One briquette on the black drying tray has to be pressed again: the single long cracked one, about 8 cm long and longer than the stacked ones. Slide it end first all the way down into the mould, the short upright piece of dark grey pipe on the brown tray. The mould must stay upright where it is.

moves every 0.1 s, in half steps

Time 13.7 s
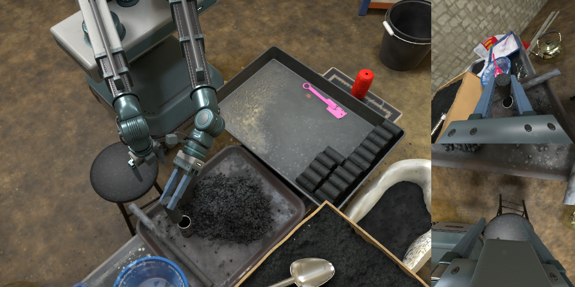C560 R438778384500600500427500431080e429716407 L460740339453538421439551561033e484716413

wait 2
L503498501500500500500
L507500501502500499500
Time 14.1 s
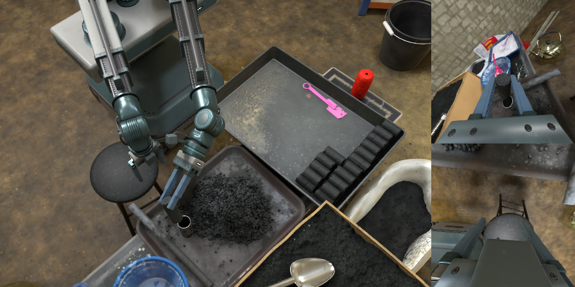C560 R438778384500600500427500431080e429716407 L460740339453538421439551561033e484716413

L510502502
L511504504504502498500
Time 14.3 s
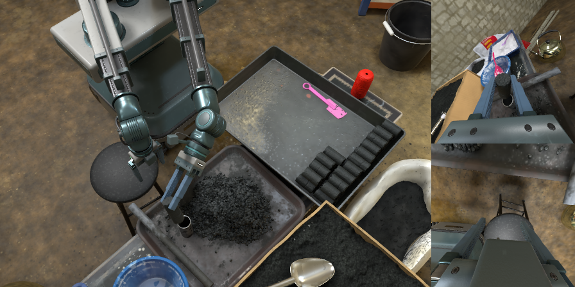C560 R438778384500600500427500431080e429716407 L461741339453539421439550562033e485716413

L511504504
L512504501504500498500
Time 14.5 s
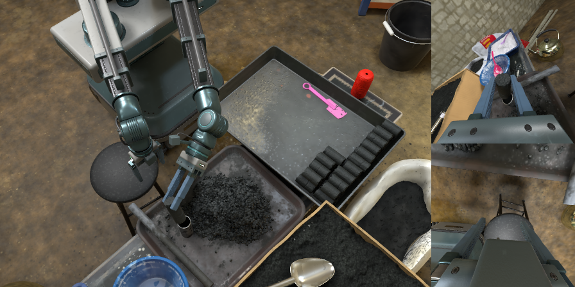C560 R438778384500600500427500431080e429716407 L462742340452541422440550563033e486716412

L510504502
L507504501504500498500
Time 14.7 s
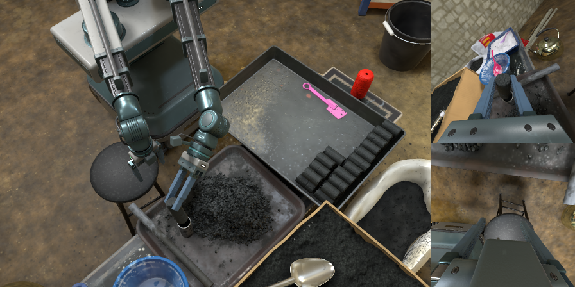C560 R438778384500600500427500431080e429716407 L463742340453542423440549563033e486716412

L504506498505500497500
L501508497505500497500
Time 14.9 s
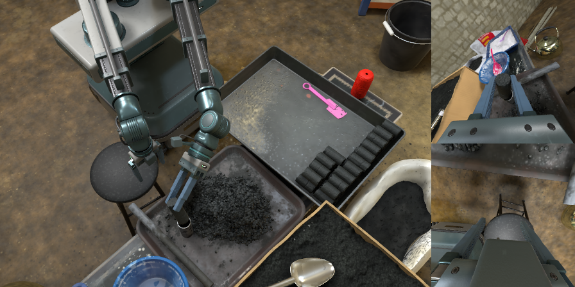C560 R438778384500600500427500431080e429716407 L464743339453544423441549564033e487716411

L499506498505498502500
L500500500509494509500
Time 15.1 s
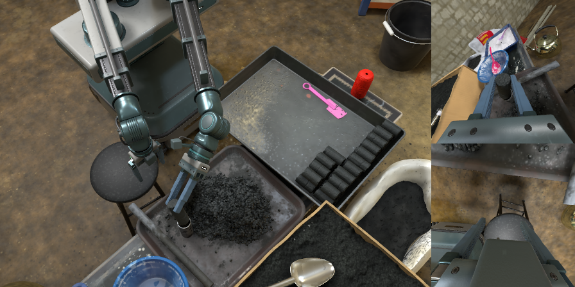C560 R438778384500600500427500431080e429716407 L463744339453545424440547565033e487716411

L504496498511490517500
L507492496511486523500
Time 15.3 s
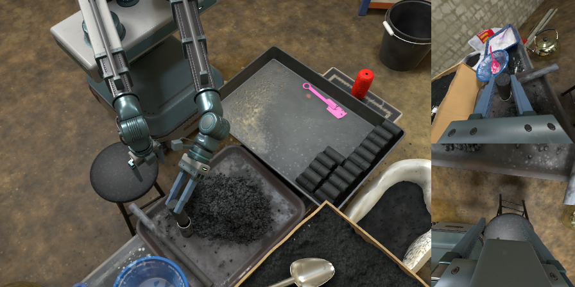C560 R438778384500600500427500431080e429716407 L464744339453546424435541564033e487716410

L509492496512486525500
L509492496511486523500
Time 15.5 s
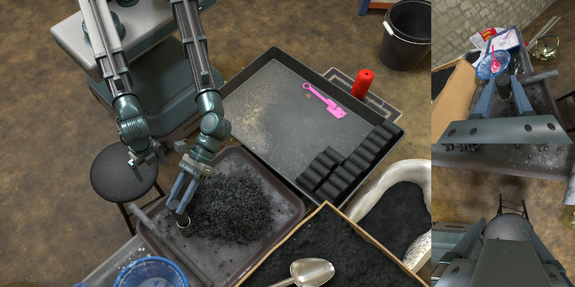C560 R438778384500600500427500431080e429716407 L465744338453545424429532562033e488716410

L511494495511488522500
L511494495511488519500
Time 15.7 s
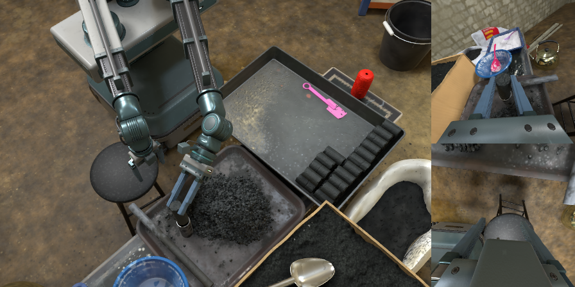C560 R438778384500600500427500431080e429716407 L466744337453544423424524560033e488716409

L511496495511490519500
L509496496511490517500
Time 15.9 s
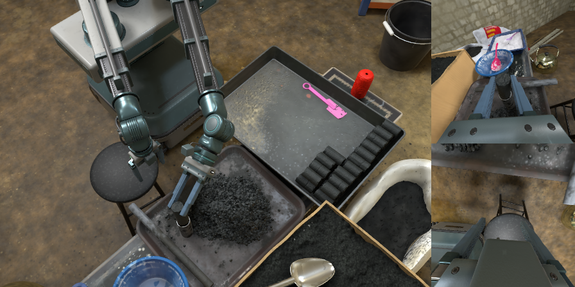C560 R438778384500600500427500431080e429716407 L467744337453544424420516558033e490716409

L511496495510490515500
L509498496509492513500
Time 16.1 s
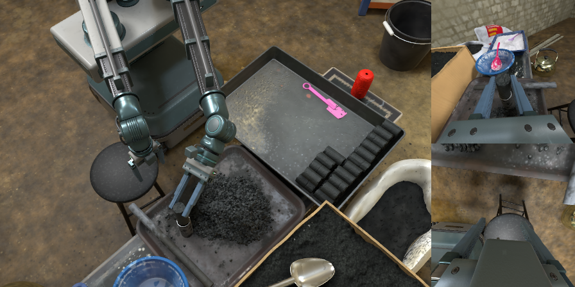C560 R438778384500600500427500431080e429716407 L468744336453544423417509555033e490716408

L509500496508494512500
L506500495507494510500
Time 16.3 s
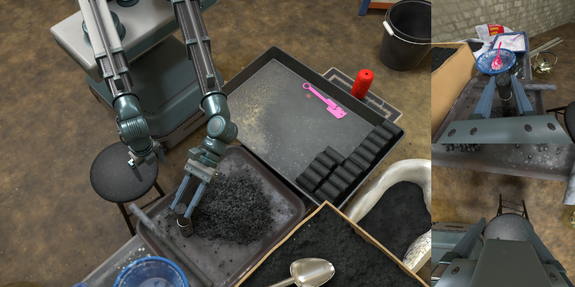C560 R438778384500600500427500431080e429716407 L469744335453545424416503554033e491716407

R501498502 L505504496507496505500
L498508496506498499500
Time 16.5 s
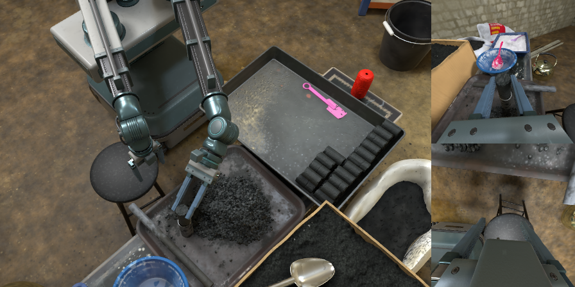C560 R438778385500600500427500431080e429716407 L470744335454545424415500552033e492716406

R500498500 L499496503497500499500
hold
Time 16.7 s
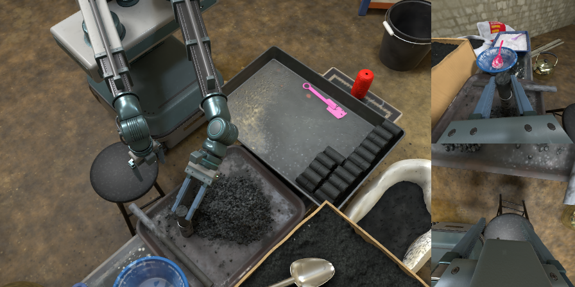C560 R438778384500600500427500431080e429716407 L469744334454546424415501552033e491716406

hold
R499496503
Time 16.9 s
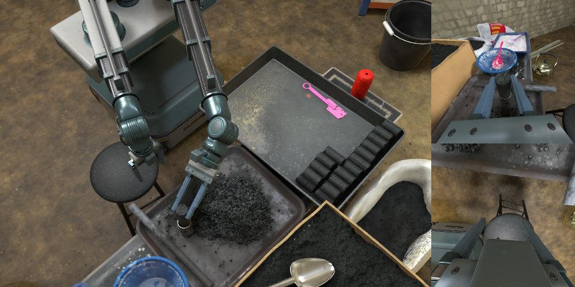C560 R438779384500600500427500431080e429716407 L470744335454545423415501552033e492716407

L499496503500500500500
hold
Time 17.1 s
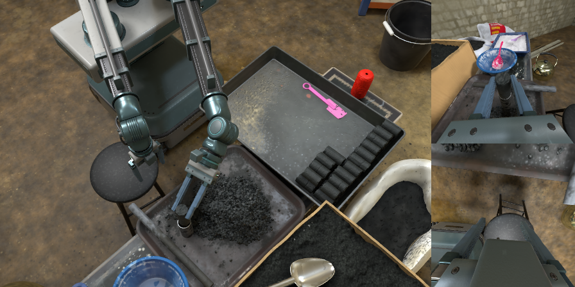C560 R438778385500600500427500431080e429716408 L469744335454545423415501552033e492716407

hold
L493492504491508491493
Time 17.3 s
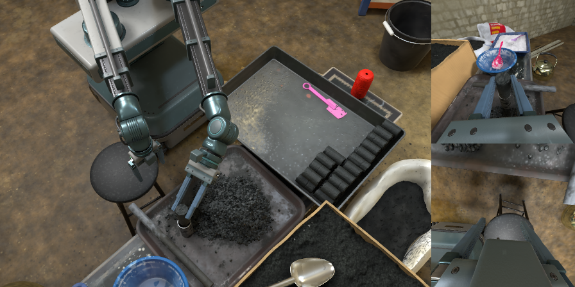C560 R438778385500600500427500431080e429716408 L469744335454545423415501552033e492716407

L486488507484516481500
L482488509479518475500
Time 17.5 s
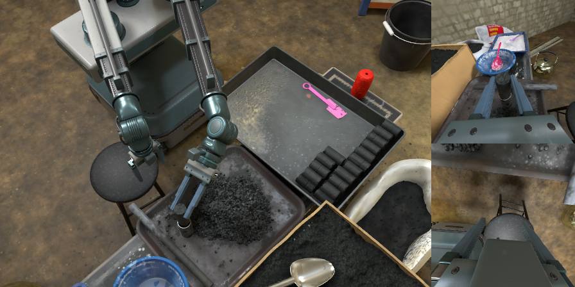C560 R438778385500600500427500431080e429716408 L468743335453544424418509556033e491716407

L483492511480518472504
L486494512479516470500
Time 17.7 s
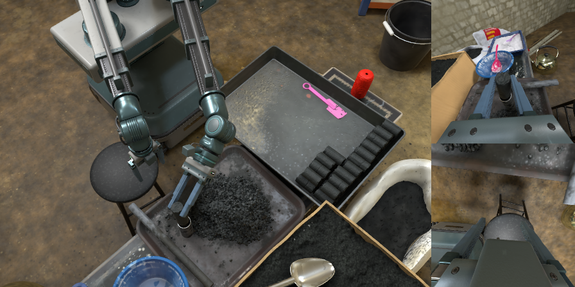C560 R438778385500600500427500431080e429716408 L466743336452543423423521560033e490716408

L488496512481516469500
L489498514482516469500
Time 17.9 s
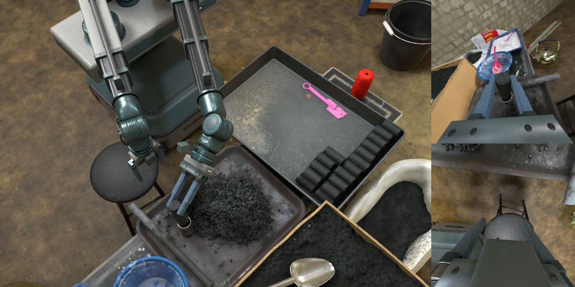C560 R438778385500600500427500431080e429716408 L465743337452543423430534562032e488716409

L488500512484516472500
L493500508491510482500
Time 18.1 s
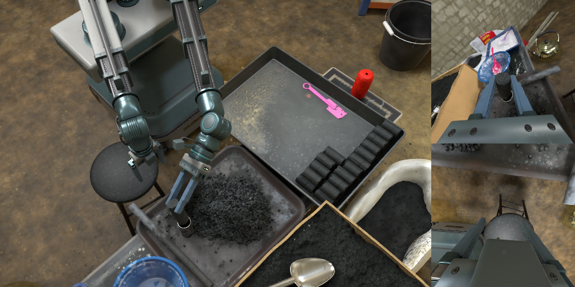C560 R438778385500600500427500431080e429716408 L464743338453543423436543564032e487716410

L497498504496504493500
hold
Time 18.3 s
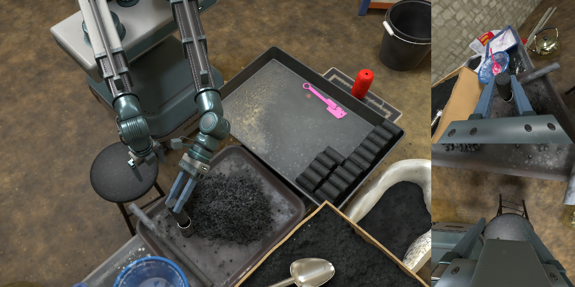C560 R438778385500600500427500431080e429716408 L463744339453544424440548565032e487716411

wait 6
L501496502
R500498500 L501498502
R500502500 L501500502
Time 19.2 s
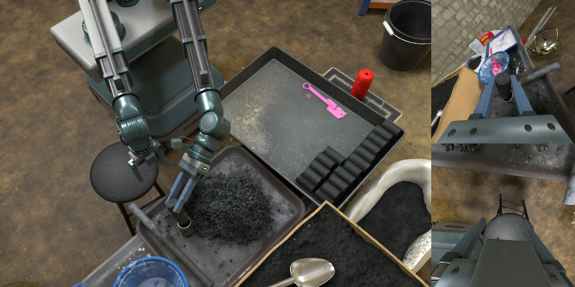C560 R438779384500600500427500431080e429716407 L463744339453544424440548565032e487716411

R501504502 L501502502
R499504503 L501504502
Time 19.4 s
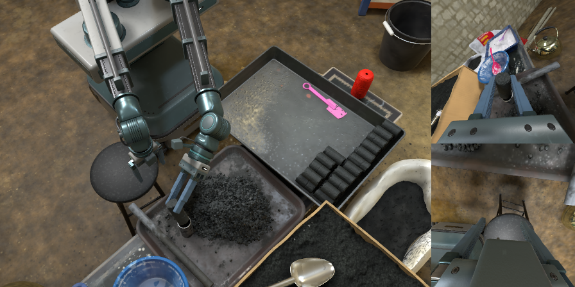C560 R438779384500600500427500431080e429716407 L463744339453544424440548565032e487716411

R499504503 L501502502
R500504500 L501502502
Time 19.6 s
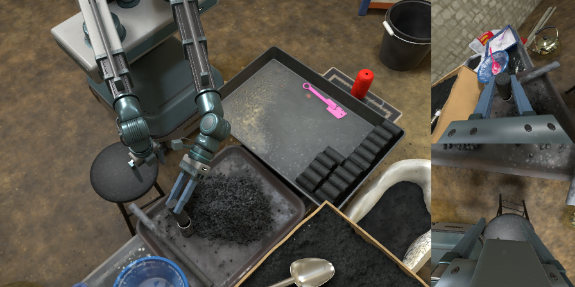C560 R438780385500600500427500431080e429717408 L464745339453544424440548565032e487717411

L501500502
hold
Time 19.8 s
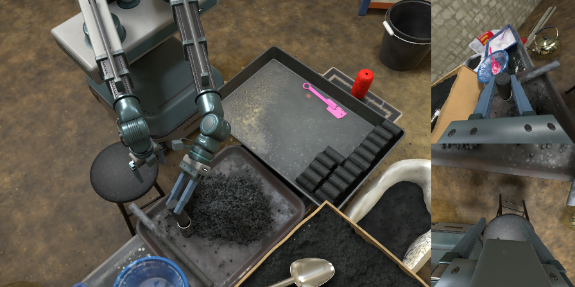C560 R438781384500600500427500431080e429718407 L464746339453544424440548565032e487718411

hold
hold
L500496500503498505500
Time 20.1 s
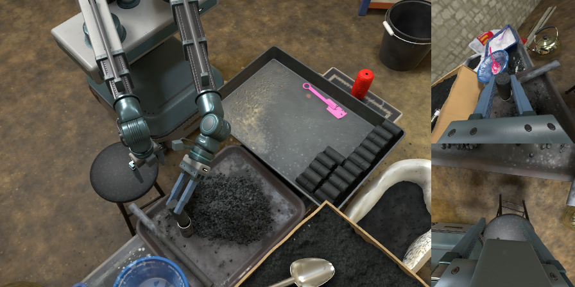C560 R438781384500600500427500431080e429718407 L464746339453544424440548565032e487718411

L501498497508494512500
L505496496511488519500
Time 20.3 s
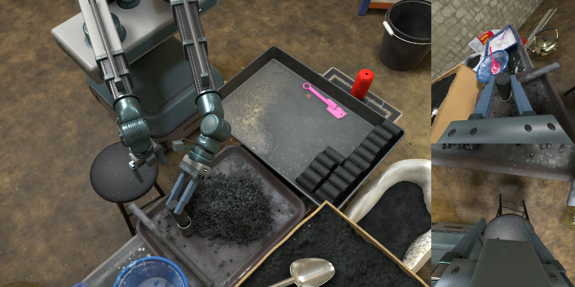C560 R438781384500600500427500431080e429718407 L464746338452544424437544565032e487718410

L507494496512486525500
L509492496512486525500
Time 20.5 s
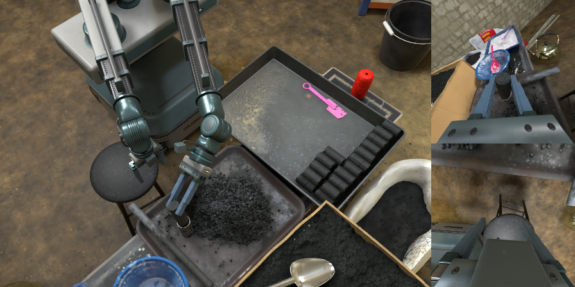C560 R438781384500600500427500431080e429718407 L464745338453544424431535563032e488718410

L511492495511486523500
L508494494511488522500
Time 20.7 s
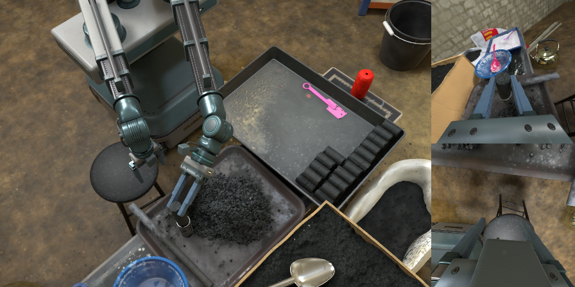C560 R438781384500600500427500431080e429718407 L465745337453543423426528562032e489718409

L509496496512490521500
L509496496511490519500
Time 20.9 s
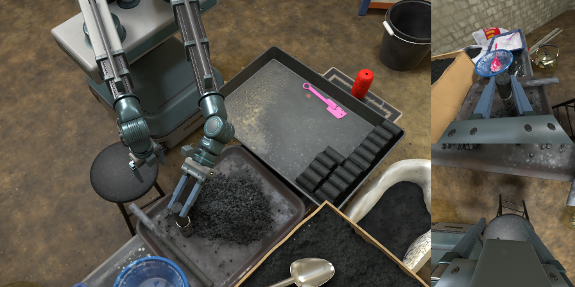C560 R438781384500600500427500431080e429718407 L466745336452543423421518559032e490718408

L511496495511490517500
L509498496510490515500
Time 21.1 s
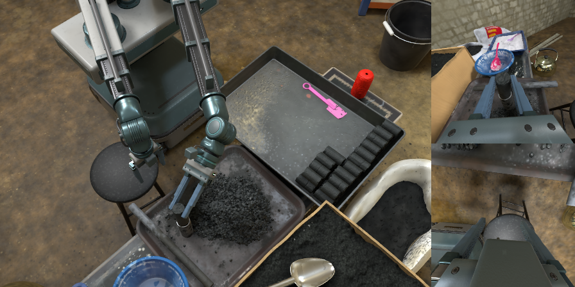C560 R438781384500600500427500431080e429718407 L467745336453543423418510556032e491718408

L509500496509492513500
L509498496508494512500
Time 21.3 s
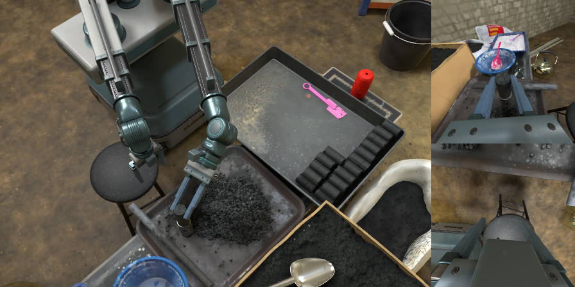C560 R438781384500600500427500431080e429718407 L468745335453544423416504554032e491718407

L509500496506496508500
L503502496506498504500
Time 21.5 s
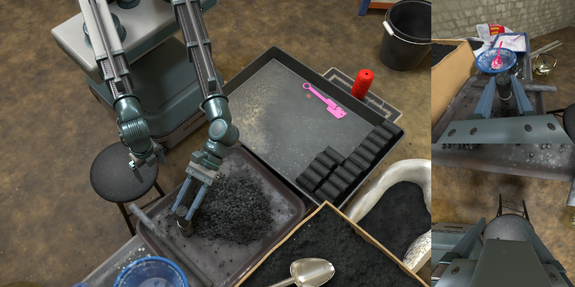C560 R438781384500600500427500431080e429718407 L469746334453544424415500553032e492718406

L498506496504498498500
L496506497503500496500
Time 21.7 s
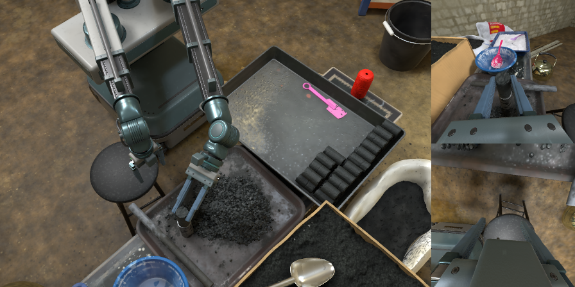C560 R438781384500600500427500431080e429718407 L469746334453545424415499552032e492718405

L497504499504500498500
hold
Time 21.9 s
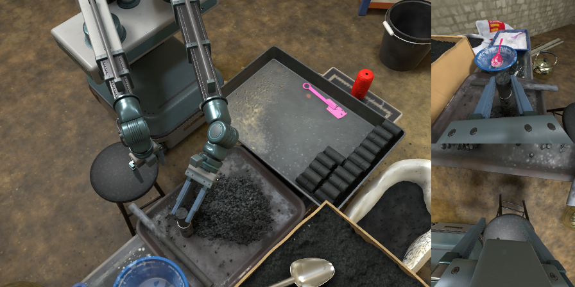C560 R438781384500600500427500431080e429718407 L469747334453547425415499552032e492718405

L498498501500500500500
hold
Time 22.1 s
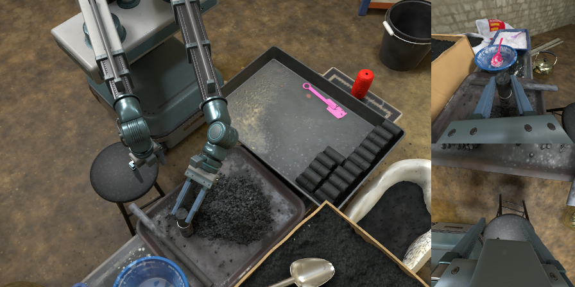C560 R438781384500600500427500431080e429718407 L469748333454547425415499552032e491718404

hold
hold
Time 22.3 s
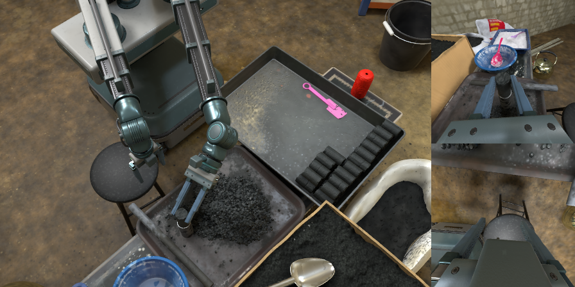C560 R438781384500600500427500431080e429718407 L469748333454547425415499552032e491718404

hold
R499498503
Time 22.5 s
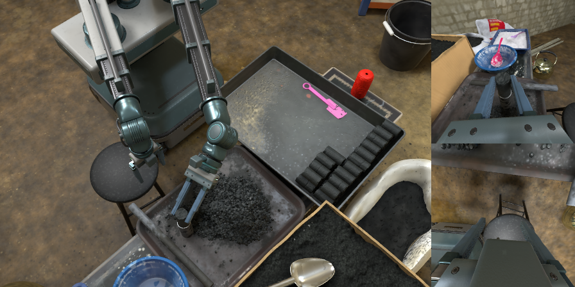C560 R438781384500600500427500431080e429718407 L469748333454547425415499552032e491718404

R499506503e500510500 L501504502e501510502
R501522502e500526500 L501520502e501526502
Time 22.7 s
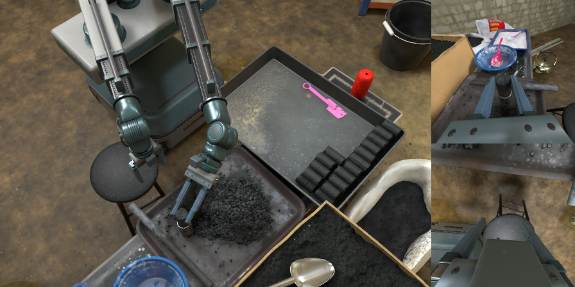C560 R438781385500600500427500431080e429718408 L469748333454547425415499552032e491718404

R500536500e502538499 L501536502e500538500
R500542500e500544500 L499542503e500544500
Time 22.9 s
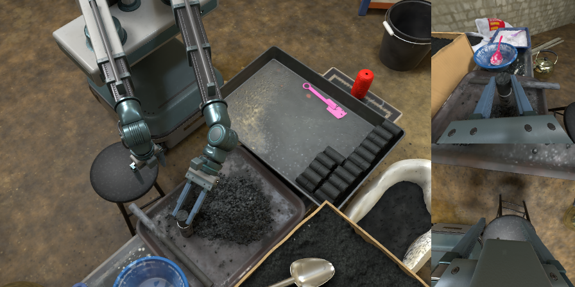C560 R438785385500600500427500431080e429722407 L469752334454547425415499552032e491722404

R500536500e500540500 L499536503e500540500
R501522502e500524500 L499520503e500524500
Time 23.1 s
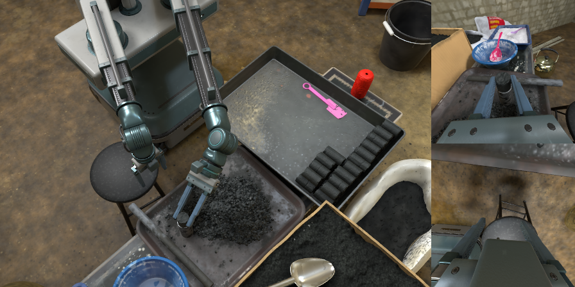C560 R438790384500600500427500431080e429727407 L469757334454547425415499552032e491727405

hold
hold
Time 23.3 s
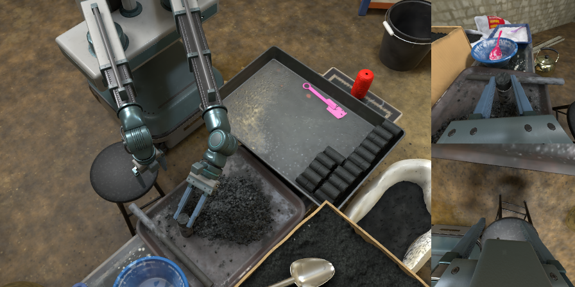C560 R438791384500600500427500431080e429728407 L469758334454547425415499552032e491728405

L500494500
L500494500500500500519
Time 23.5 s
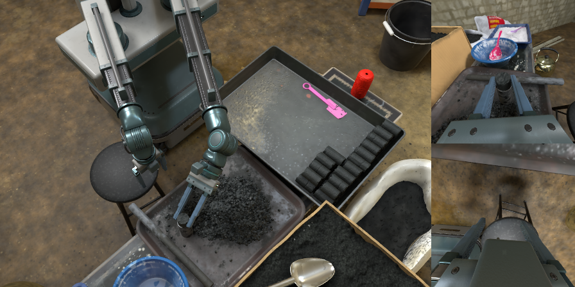C560 R438791385500600500427500431080e429728407 L469758334454547425415499552032e491728405

hold
hold
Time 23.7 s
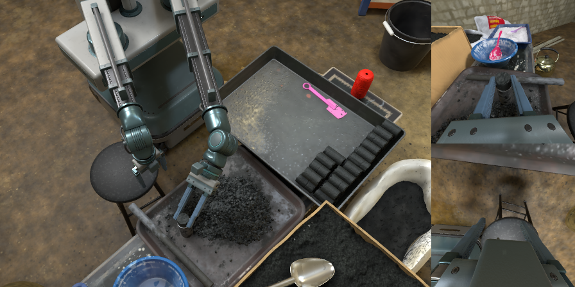C560 R438791385500600500427500431080e429728408 L469758334454547425415499552032e491728404

hold
hold
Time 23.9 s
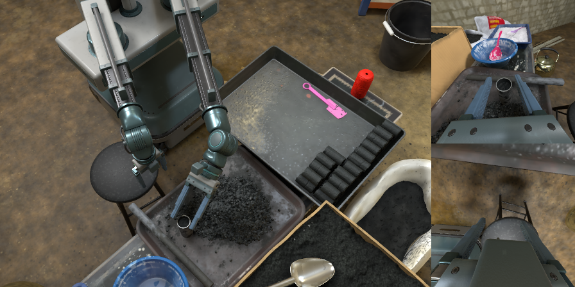C560 R438791385500600500427500431080e429728408 L469757333453547425415499552051e491728404

hold
L504490507496500502500
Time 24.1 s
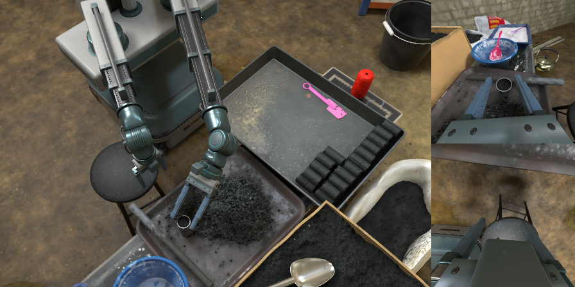C560 R438791385500600500427500431080e429728408 L469757333453547425415499552051e491728404

L511476519491500504500
L520458532485500510500
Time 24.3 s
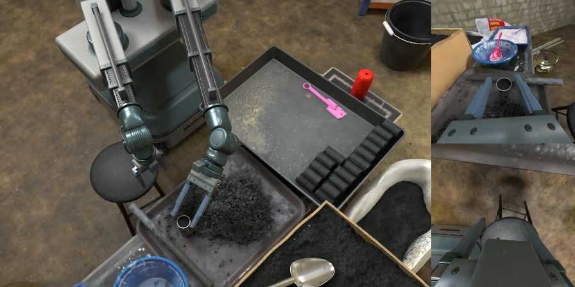C560 R438791385500600500427500431080e429728408 L470756335453544424415499552051e492728407

L528444544478500513500
L531434549475500517500
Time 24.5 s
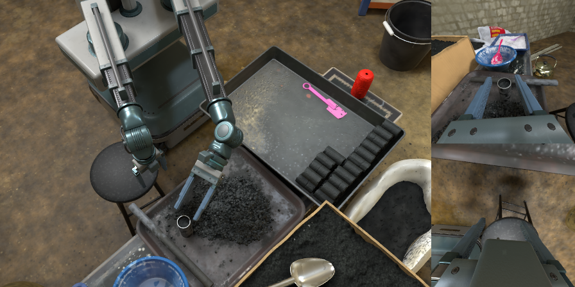C560 R438791385500600500427500431080e429728407 L473751339451536421415499552051e496728413

L533428553473500518500
L530434548475500517500
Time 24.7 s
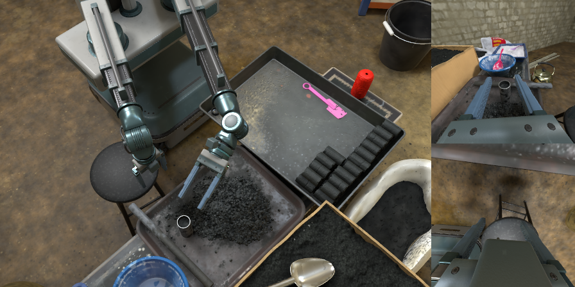C560 R438791385500600500427500431080e429728407 L476744345449525418415499552051e499728420

L522448536481500511500
L513464522488500508500
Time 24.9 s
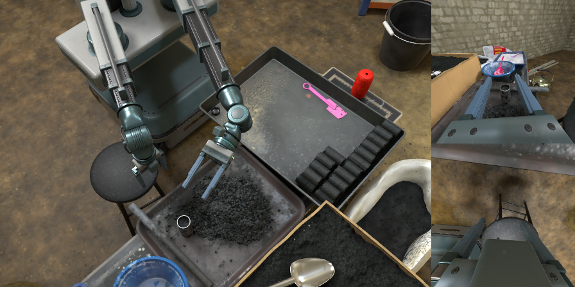C560 R438791385500600500427500431080e429728407 L478739349448517416415499552051e502728424

L505482511
L502492504498500501500
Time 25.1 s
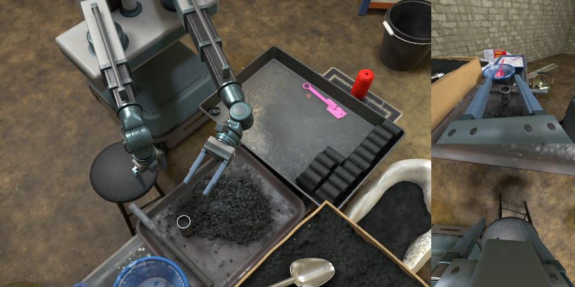C560 R438791385500600500427500431080e429728407 L479737350448514416415499552051e502728426

hold
L501496502
